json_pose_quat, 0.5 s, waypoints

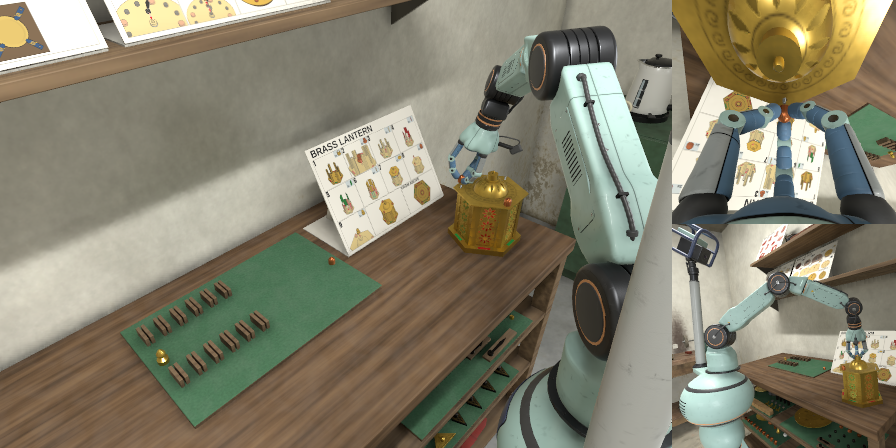R 496 -418 984, 23 13 -96, 0 99 13, 11, tips 0 -13 146, 12 7 146, -13 7 146. Base. Camera -62 533 1587, 61 -55 -57, -69 -72 -5
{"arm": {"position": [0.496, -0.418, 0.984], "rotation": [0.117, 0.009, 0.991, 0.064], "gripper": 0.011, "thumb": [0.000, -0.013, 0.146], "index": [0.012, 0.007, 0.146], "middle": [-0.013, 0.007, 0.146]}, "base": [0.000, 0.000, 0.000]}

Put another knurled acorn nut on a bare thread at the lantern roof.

{"arm": {"position": [0.496, -0.418, 0.974], "rotation": [0.118, 0.012, 0.991, 0.062], "gripper": 0.000, "thumb": [0.000, -0.001, 0.140], "index": [-0.003, -0.003, 0.137], "middle": [0.003, -0.001, 0.137]}}
